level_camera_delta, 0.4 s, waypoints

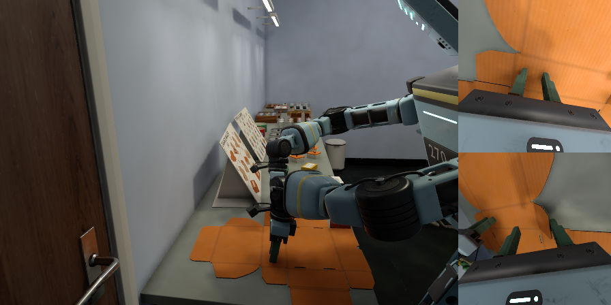R 141 490 1017, -11 91 -41, 12 42 90, 60. L 108 536 809, -17 99 3, 13 0 99, 30. Base. Camera 552, -1 27 96, 100 4 0

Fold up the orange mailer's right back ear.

R492496452508497491499 L501511499500500500499 B499500500
